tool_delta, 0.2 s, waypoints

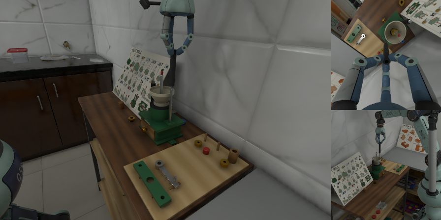R 28 66 525, -2 100 2, 65 -1 76, 11, tips 0 -12 146, 13 8 146, -11 7 146. Base. Camera 394, 2 45 89, 100 -4 0

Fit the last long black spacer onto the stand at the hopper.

R500500504500500500489t500514493i481489488m517492490
